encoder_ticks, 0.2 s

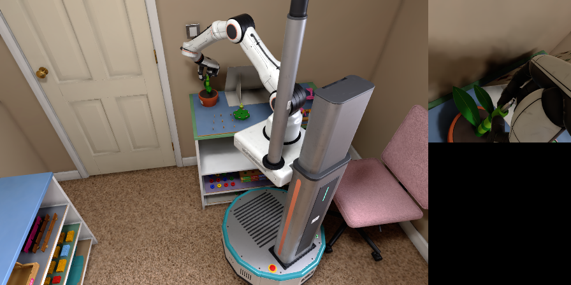R joints -10 45 78 -66 74 102, 761 -22 943, 14 -2 -99, 7 -100 3, 5, tips 24 47 154, 26 83 157, 9 64 89, -14 61 79, -31 60 72. Torso joints 576. Base. Camera -574 730 1766, 64 -37 -67, -53 -85 -4
1933,2561,2937,1299,2885,3212,5,24,47,154,26,83,157,9,64,89,-14,61,79,-31,60,72,576,0,0,2048

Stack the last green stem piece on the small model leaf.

1932,2562,2937,1299,2885,3213,2,25,48,154,26,81,156,9,64,89,-14,62,79,-30,60,72,576,0,0,2048
